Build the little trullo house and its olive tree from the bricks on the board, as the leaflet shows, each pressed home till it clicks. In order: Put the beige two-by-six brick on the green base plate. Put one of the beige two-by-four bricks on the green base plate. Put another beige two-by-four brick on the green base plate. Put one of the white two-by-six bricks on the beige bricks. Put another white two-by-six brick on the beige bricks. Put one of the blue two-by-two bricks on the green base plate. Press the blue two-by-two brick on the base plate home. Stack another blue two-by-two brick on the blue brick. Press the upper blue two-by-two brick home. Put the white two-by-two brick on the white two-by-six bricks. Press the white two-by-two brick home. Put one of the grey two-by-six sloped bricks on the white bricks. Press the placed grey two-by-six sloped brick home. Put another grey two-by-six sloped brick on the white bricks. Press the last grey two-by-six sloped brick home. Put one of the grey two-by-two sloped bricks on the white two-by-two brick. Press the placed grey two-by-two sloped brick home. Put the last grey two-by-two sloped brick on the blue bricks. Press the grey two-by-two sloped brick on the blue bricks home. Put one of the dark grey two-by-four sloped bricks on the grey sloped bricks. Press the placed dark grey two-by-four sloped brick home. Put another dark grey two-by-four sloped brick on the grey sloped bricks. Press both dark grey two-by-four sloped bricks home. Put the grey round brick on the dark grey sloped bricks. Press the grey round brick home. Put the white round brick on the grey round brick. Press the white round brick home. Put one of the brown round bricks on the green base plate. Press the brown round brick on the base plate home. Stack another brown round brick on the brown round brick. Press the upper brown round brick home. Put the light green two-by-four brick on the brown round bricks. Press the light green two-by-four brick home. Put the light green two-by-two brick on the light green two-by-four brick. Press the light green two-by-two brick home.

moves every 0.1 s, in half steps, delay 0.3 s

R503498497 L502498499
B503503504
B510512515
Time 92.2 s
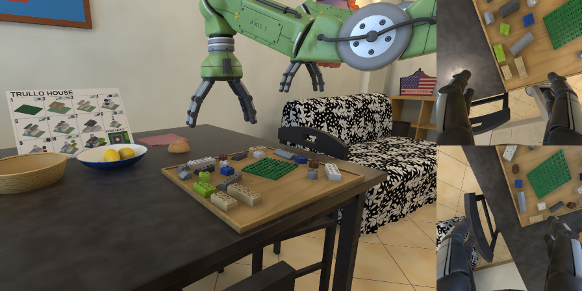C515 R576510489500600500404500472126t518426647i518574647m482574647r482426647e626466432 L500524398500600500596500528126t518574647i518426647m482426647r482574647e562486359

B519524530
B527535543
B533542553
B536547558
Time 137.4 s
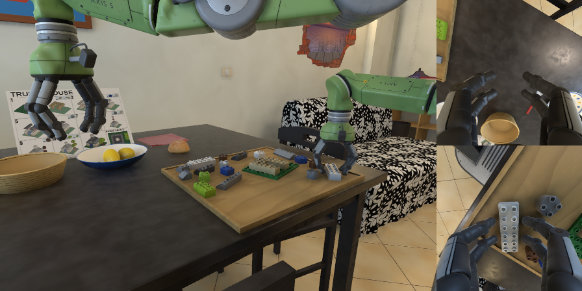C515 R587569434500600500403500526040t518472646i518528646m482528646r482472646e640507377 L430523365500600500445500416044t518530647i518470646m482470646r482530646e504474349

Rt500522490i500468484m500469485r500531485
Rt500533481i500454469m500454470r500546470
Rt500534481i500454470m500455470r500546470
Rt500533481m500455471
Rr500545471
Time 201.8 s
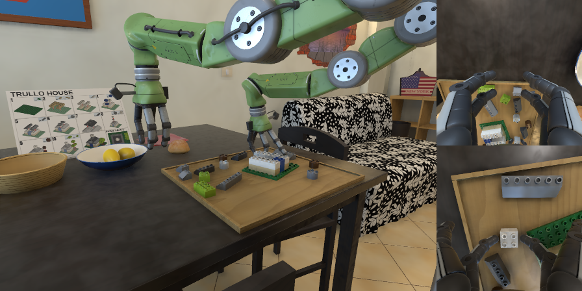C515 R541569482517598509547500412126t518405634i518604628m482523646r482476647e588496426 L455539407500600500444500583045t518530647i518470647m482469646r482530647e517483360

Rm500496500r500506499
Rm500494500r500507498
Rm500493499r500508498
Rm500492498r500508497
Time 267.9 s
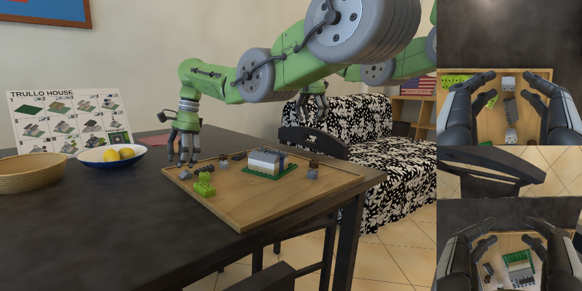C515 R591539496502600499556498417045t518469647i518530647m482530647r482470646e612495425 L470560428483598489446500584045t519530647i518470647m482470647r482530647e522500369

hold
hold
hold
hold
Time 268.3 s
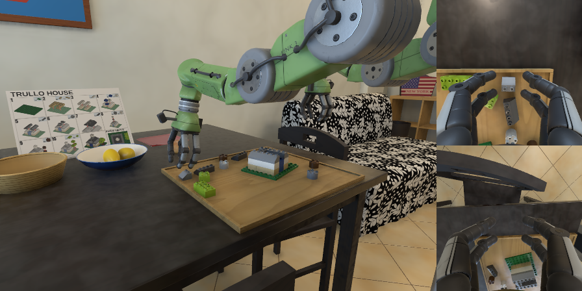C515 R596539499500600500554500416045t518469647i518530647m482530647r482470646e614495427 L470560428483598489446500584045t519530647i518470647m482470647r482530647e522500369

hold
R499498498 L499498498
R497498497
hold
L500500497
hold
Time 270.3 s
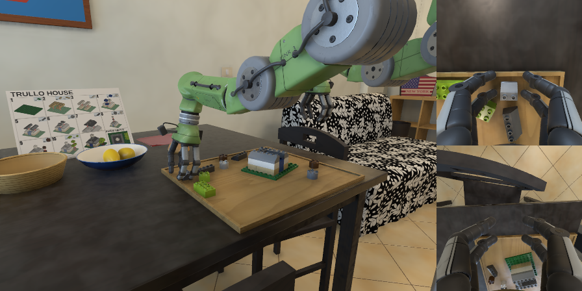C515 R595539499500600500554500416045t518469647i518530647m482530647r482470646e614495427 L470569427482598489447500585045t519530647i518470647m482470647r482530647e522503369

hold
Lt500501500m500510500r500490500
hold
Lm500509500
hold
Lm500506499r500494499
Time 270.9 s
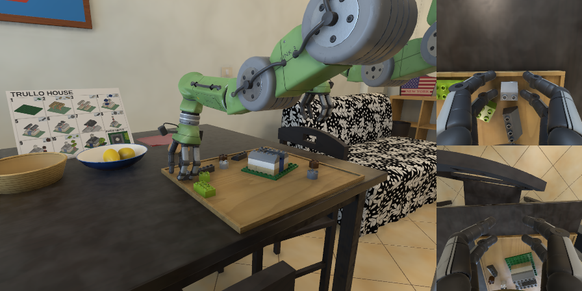C515 R595539499500600500554500416045t518469647i518530647m482530647r482470646e614495427 L470569427482598489447499585045t519530647i518470647m482474647r482526647e522503369

Lm500509498r500492498
Lm500511497r500490497
Lm500513496r500488496
Lm500515495r500486495
Lm500516495r500484495
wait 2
L499492498
L498486501
L496484511
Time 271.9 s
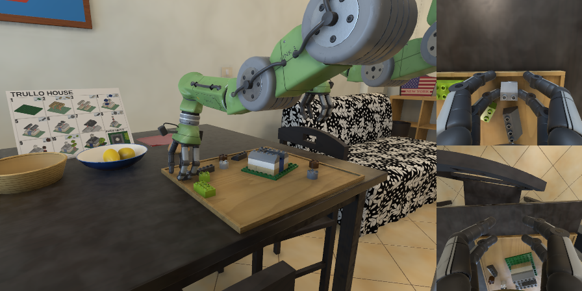C515 R595539499500600500554500416045t518469647i518530647m482530647r482470646e614495427 L470569427482598489447500585045t519531647i518470647m482479647r482521647e522503369

L495490522498500501500
L493498526
L494506521
L496510511
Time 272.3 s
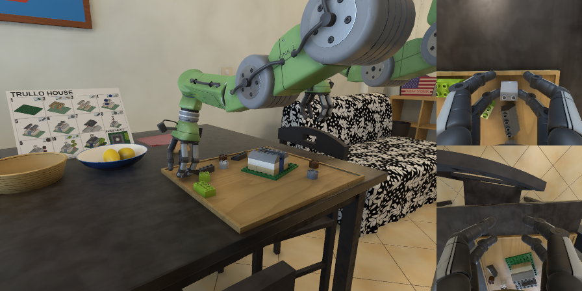C515 R595538499500600500554500416045t518469647i518530647m482530647r482470646e614495427 L469567430482598489447500585045t519531647i518470647m482479647r482521647e521502371

L500510503
R500498497 L502506499
hold
hold
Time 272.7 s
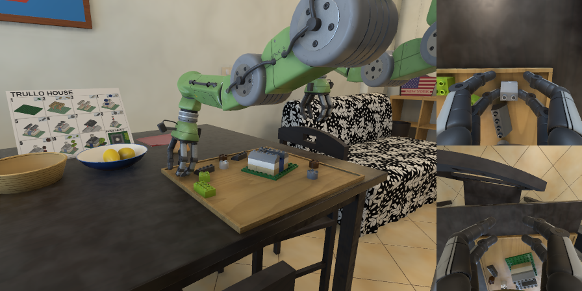C515 R595539499500600500554500416045t518469647i518530647m482530647r482470646e614495427 L468569433482598488447500585046t519531647i518470647m482479647r482521647e520502374

hold
Lm500487500r500513500
hold
hold
L500498497m500492499r500508499
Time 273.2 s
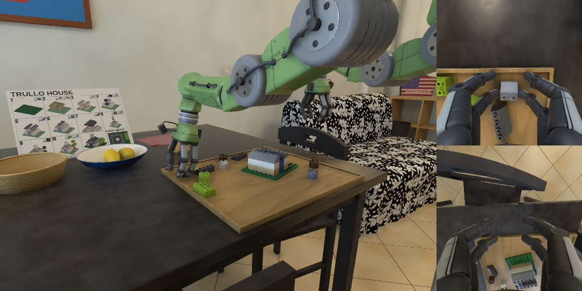C515 R595539499500600500554500416045t518469647i518530647m482530647r482470646e614495427 L468569433482598489447500585046t519531647i518470647m482479647r482521647e520502374

Lm500499500r500501500
Lm500502500r500498500
Lr500497500
hold
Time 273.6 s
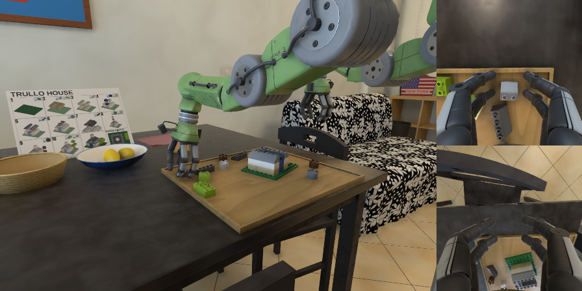C515 R595539499500600500554500416045t518469647i518530647m482530647r482470646e614495427 L468569433482598489447500585046t519531647i518470647m482466647r482534647e520502374

hold
L500492497t500497500i500503500m500503500r500497500
L500482497t500491500i500508500m500509500r500492500
L502472499t500497500i500502500m500502500r500498500
L502466499t500489497i500515496m500516496r500485496
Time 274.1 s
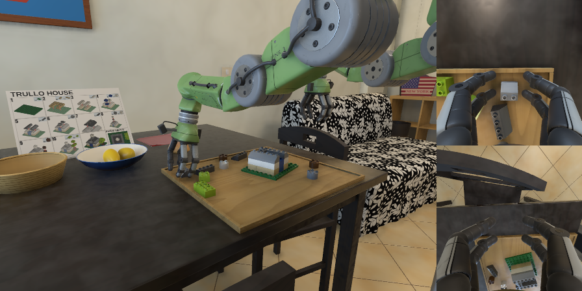C515 R595539499500600500554500416045t518469647i518530647m482530647r482470646e614495427 L468569433482598489447500585045t519531647i518470647m482468647r482532647e520502374

L502466499t500497500i500502500m500503500r500498500
L499468498500502500500t500495500i500504500m500505500r500496500
L500472500497514497500t500500501i500500501m500501501r500500501
L501476504495528497500t500485494i500522492m500522491r500478492
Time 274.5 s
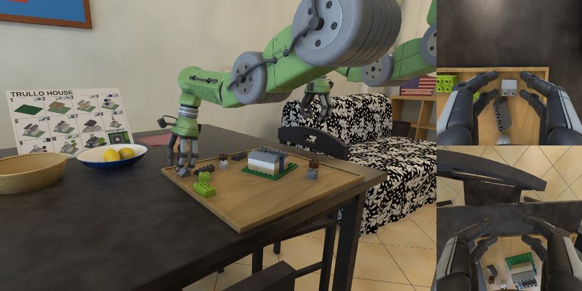C515 R595539499500600500554500416045t518469647i518530647m482530647r482470646e614495427 L468564433481598489447500585033t519525647i518475646m482475647r482526646e520501374

L502482506492540494500t499500500i500501500m500501500r500499500
L504486507489548493500t500495499i500506499m500506499r500494499
L503488510488554495500t500508503i500489504m500489504r500509504
L503492510489556496500m500493502
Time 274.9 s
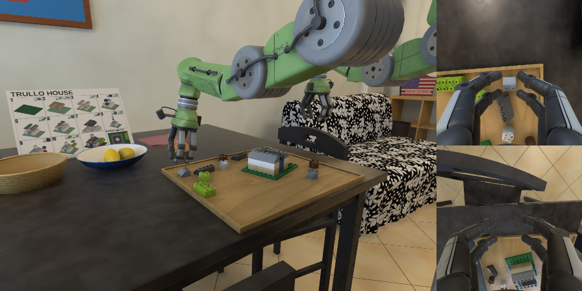C515 R595539499500600500554500416045t518469647i518530647m482530647r482470646e614495427 L468558434482598489459502591010t519514644i518488643m482489643r482513643e519497375

L503494510489556496500i500494502r500505502
L505494509487556497500
L505494509487556500500
L503496510487558500500
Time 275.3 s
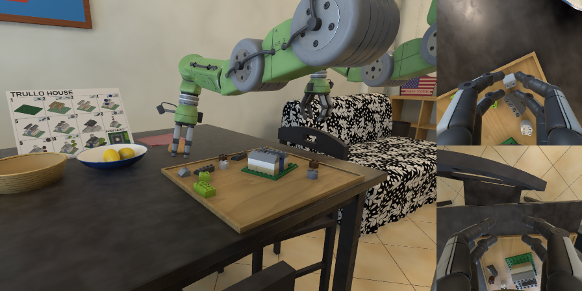C515 R595539499500600500554500416045t518469647i518530647m482530647r482470646e614495427 L469556436481597488498512599022t519519646i518481646m482482646r482518646e519494377

L503496510487558503500
L504496507488556505500
L504498507489552506500
L504500507491550505500
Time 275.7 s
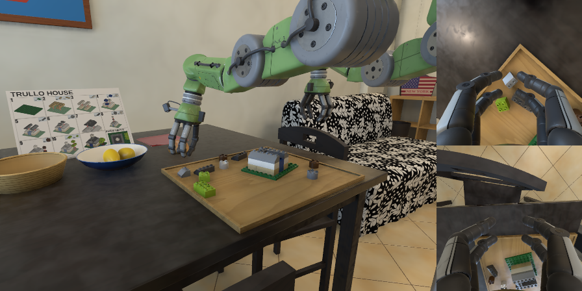C515 R595539499500600500554500416045t518469647i518530647m482530647r482470646e614495427 L469555439476596487538521590024t519520646i518480647m482480646r482520647e520492378

L504502505491544505500
L504502505494536505500
L503504503495526504500
L501508502498516501500
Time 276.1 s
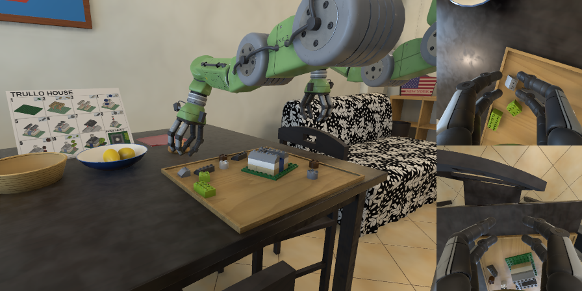C515 R595539499500600500554500416045t518469647i518530647m482530647r482470646e614495427 L470555440469595490565529570024t519520646i518480647m482480646r482520647e522492377

L500510500498508501500
L500510497
L500508497
L500506497
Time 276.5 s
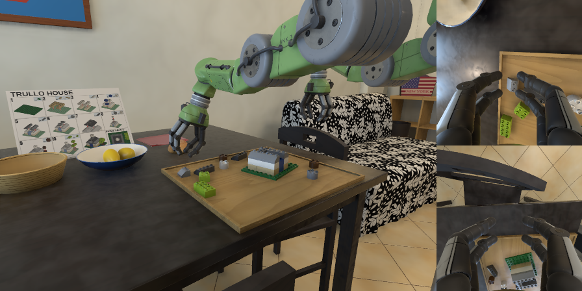C515 R595539499500600500554500416045t518469647i518530647m482530647r482470646e614495427 L470557442465593493577533554024t519520646i518480647m482480646r482520647e524493376

L499504498
hold
hold
hold
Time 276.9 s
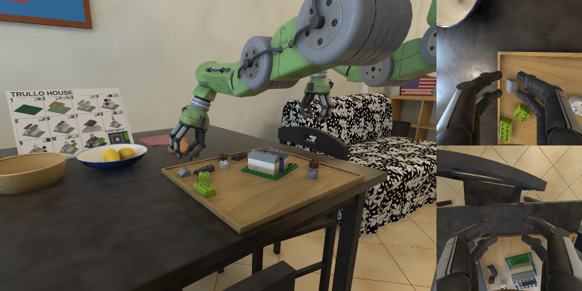C515 R595539499500600500554500416045t518469647i518530647m482530647r482470646e614495427 L470558442464593493578534553024t519520646i518480647m482480646r482520647e524494376

hold
L502508496
L502518496502500499500e499502498
L500524497e499504498
L499526498e498506501
L500526497
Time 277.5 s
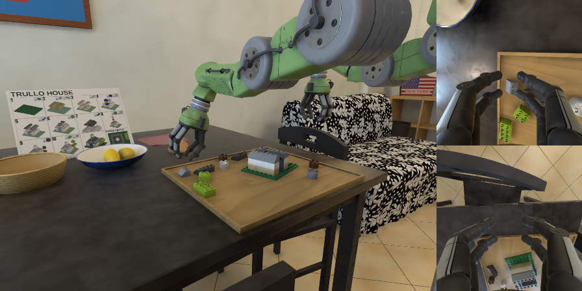C515 R595539499500600500554500416045t518469647i518530647m482530647r482470646e614495427 L470559442464593493578534554024t519520646i518480647m482480646r482520647e524494376

L500520497
L502514499
L500510500
hold
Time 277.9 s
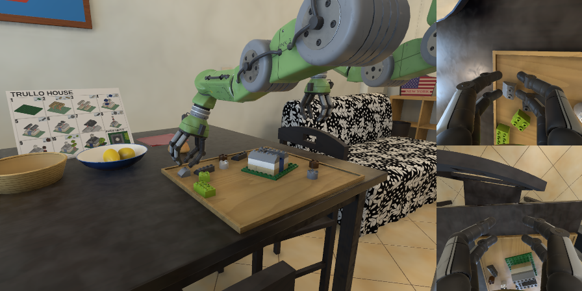C515 R595539499500600500554500416045t518469647i518530647m482530647r482470646e614495427 L470565441465593493578533554024t519520646i518480647m482480646r482520647e524496376

L500502497
L500500497
hold
hold
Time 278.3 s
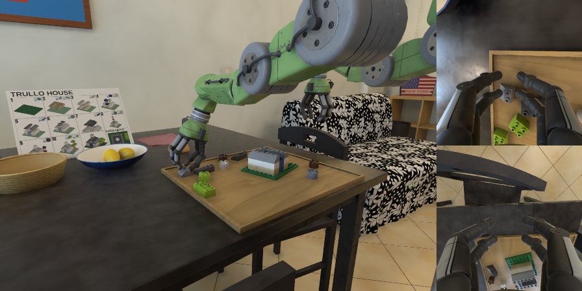C515 R595539499500600500554500416045t518469647i518530647m482530647r482470646e614495427 L470568442465593493578533554024t519520646i518480647m482480646r482520647e524497376

Lt500494500i500505500m500507500r500493500
hold
Lr500494500
Lm500503500
Lm500502500r500498499
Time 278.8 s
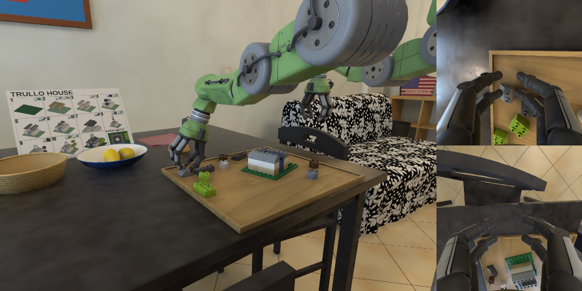C515 R595539499500600500554500416045t518469647i518530647m482530647r482470646e614495427 L470568441465593494578533554020t519518646i518482647m482483646r482517647e524497376

Lm500504500r500497499
Lm500505500r500495499
Lm500506499r500495499
Lm500506498r500494498
Lm500506497r500493498
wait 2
L500488497
L503472497
L509452498501492502500
L522440498500482500500
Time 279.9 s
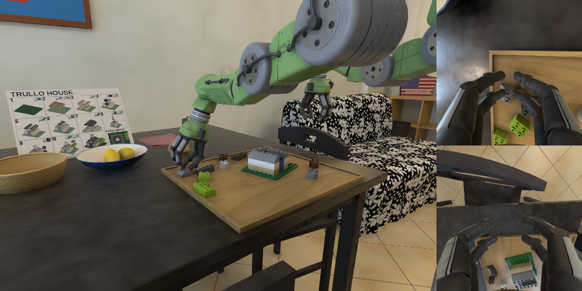C515 R595539499500600500554500416045t518469647i518530647m482530647r482470646e614495427 L470568441465593493578533554013t519514646i518485646m482486647r482513647e524497376

L542436497500468500500
L559438496500456500500
L567446497499448498500
L571456499499444498500
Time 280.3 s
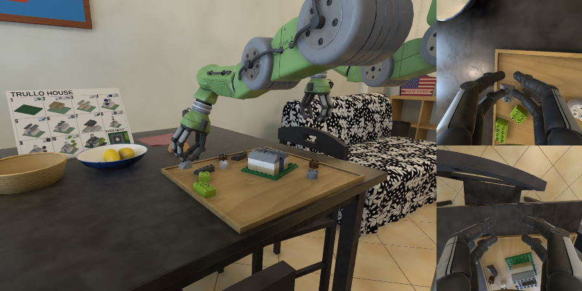C515 R595539499500600500554500416045t518469647i518530647m482530647r482470646e614495427 L472559441465593492574533558013t519514646i518485646m482487647r482513647e525494375

L572464500499442498500
L575470503499440498500
L575474516499440498500
L575478529499440498500
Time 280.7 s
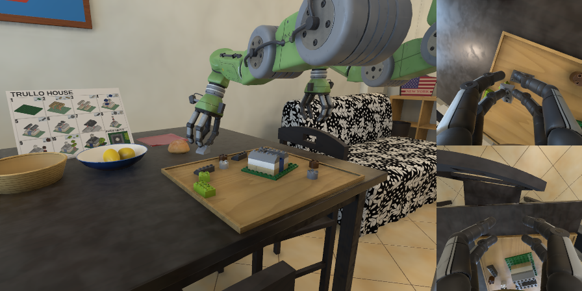C515 R595539499500600500554500416045t518469647i518530647m482530647r482470646e614495427 L485548441470593481550532580013t519514646i518485646m482487647r482513647e527488379

L577482543499440498500
L577484556500442497500
L577486559500442497500
L576490552502442499500
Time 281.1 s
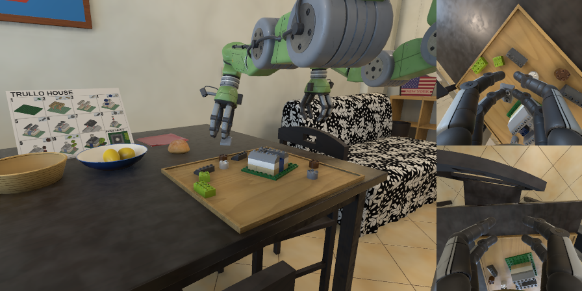C515 R595539499500600500554500416045t518469647i518530647m482530647r482470646e614495427 L501542443481594470512532594013t519514646i518485646m482487647r482513647e529484387

L576494536502440499500
L574498512503442497500e510506512
L568504460503444497500
L560510412502448499500
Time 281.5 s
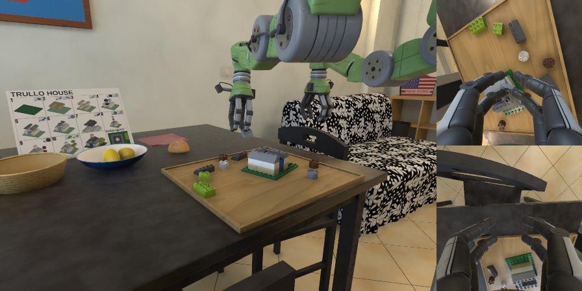C515 R595539499500600500554500416045t518469647i518530647m482530647r482470646e614495427 L518540455495593464472533590013t519514646i518485646m482487647r482513647e531479401

L551518399502454499500
L541520415499462498500
L527526444497476497500
L514528470499488498500
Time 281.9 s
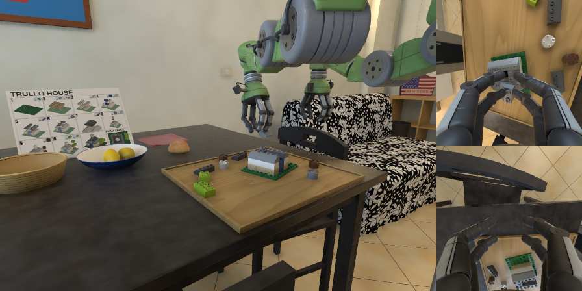C515 R595539499500600500554500416045t518469647i518530647m482530647r482470646e614495426 L533541449510594467439532572013t519514646i518485646m482487647r482513647e534484393

L505526488
L502518496497498500500
L500510497
L499506496
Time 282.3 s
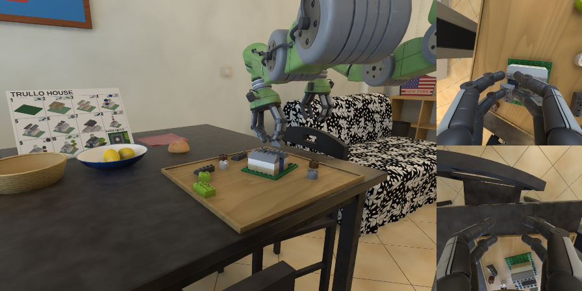C515 R595538499500600500554500416045t518469647i518530647m482530647r482470646e614495427 L539546437517594470426532559013t519514646i518485646m482487647r482513647e536491379

L499504496
Le500460497
L500502497
hold
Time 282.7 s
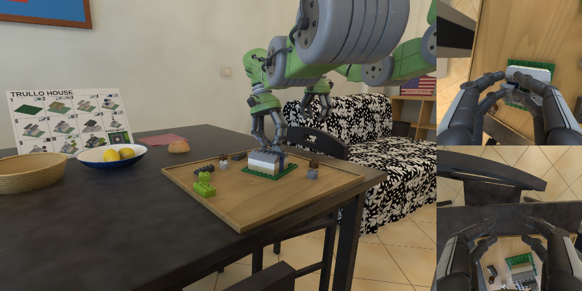C515 R595539499500600500554500416045t518469647i518530647m482530647r482470646e614495427 L539549437517594469425533558013t519514646i518485646m482487647r482513647e536493379

Le500458497
Le500456497
Le500456497
Le500456497
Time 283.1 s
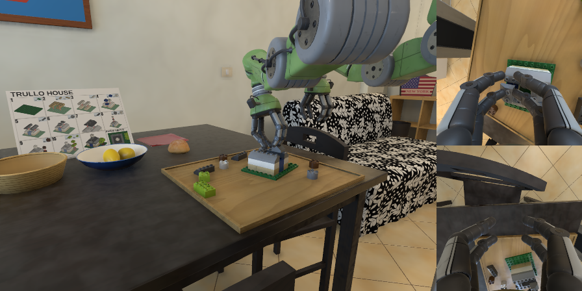C515 R595539499500600500554500416045t518469647i518530647m482530647r482470646e614495427 L539549437517594469425533558013t519514646i518485646m482487647r482513647e536494379

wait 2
L497500500497500503500
L498502501491502505500
L498502501489502506500
L498502501491502505500
L497502500e500488513
L499504498e499492506
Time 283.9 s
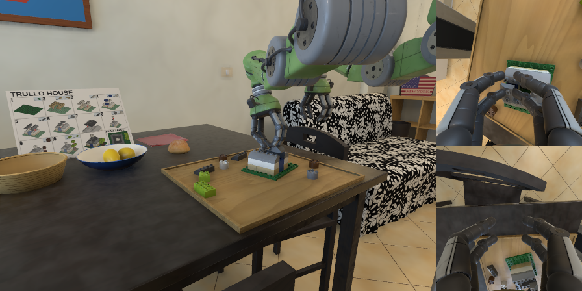C515 R595539499500600500554500416045t518469647i518530647m482530647r482470646e614495427 L539550437515593466425533557013t519514646i518485646m482487647r482513647e536492381

Re498500501 Le501494502
L500502497501500502500
L502500499
L503500500
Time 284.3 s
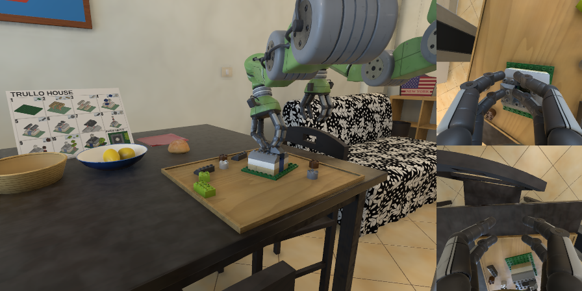C515 R595539499500600500554500416045t518469647i518530647m482530647r482470646e614495427 L539550437513592462425534556013t519514646i518485646m482487647r482513647e536490384

L500500500502500499500
L499502498
L498506494506500495500
L498508494509500492500
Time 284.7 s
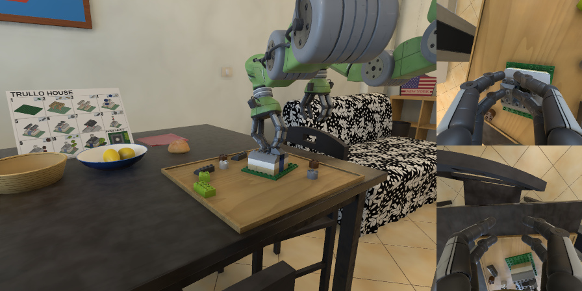C515 R595539499500600500554500416045t518469647i518530647m482530647r482470646e614495427 L539551437512592462425533557013t519514646i518485646m482487647r482513647e536490384

L496508493511500491500
L496506493509500492500
L499504496
L499502498
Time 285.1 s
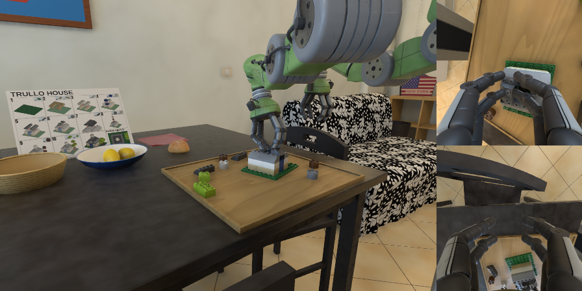C515 R595539499500600500554500416045t518469647i518530647m482530647r482470646e614495427 L539552437516593467426534558013t519514646i518485646m482487647r482513647e535493380

hold
hold
hold
L499502498498500501500
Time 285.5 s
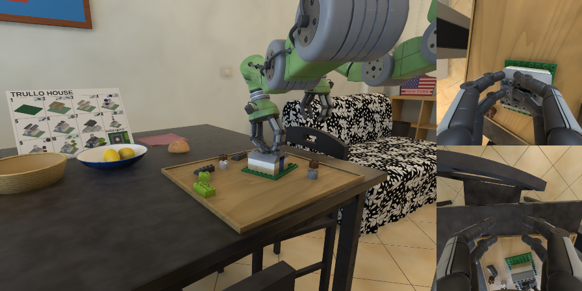C515 R595539499500600500554500416045t518469647i518530647m482530647r482470646e614495427 L539553437519593470427534559013t519514646i518485646m482487647r482513647e535495379

L500506500497500503500
L500508500497500503500e500494510
Le499492506
L499502498
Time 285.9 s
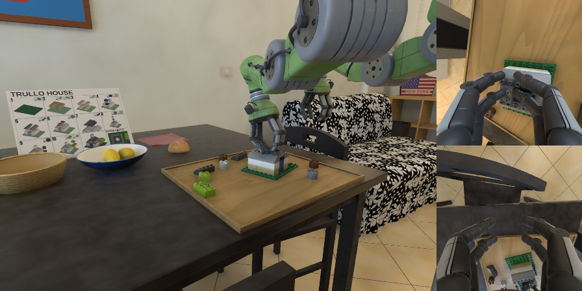C515 R595539499500600500554500416045t518469647i518530647m482530647r482470646e614495427 L538554437518593468427534559013t519514646i518485646m482487647r482513647e535495380

L500504497
L500504497
hold
hold
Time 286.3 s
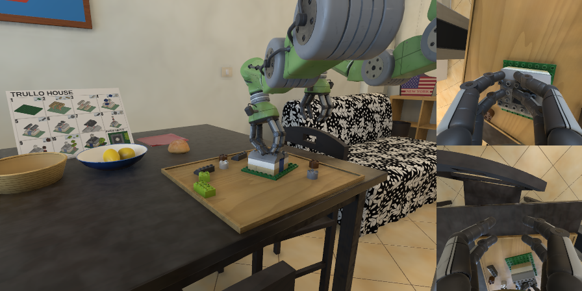C515 R595539499500600500554500416045t518469647i518530647m482530647r482470646e614495426 L538555437517593468426534559013t519514646i518485646m482487647r482513647e535494381

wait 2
L499498496
L499496496
L500494497
L500492497
hold
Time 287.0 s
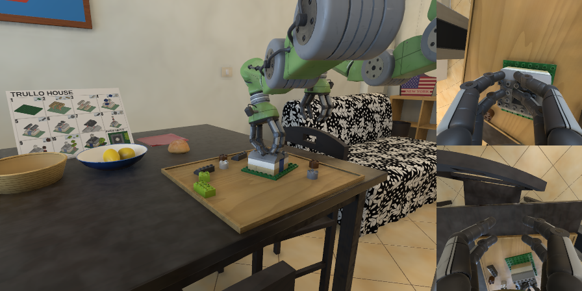C515 R595539499500600500554500416045t518469647i518530647m482530647r482470646e614495427 L538555437517593468426534559013t519514646i518485646m482487647r482513647e535494381

L499496498
hold
hold
L500498497
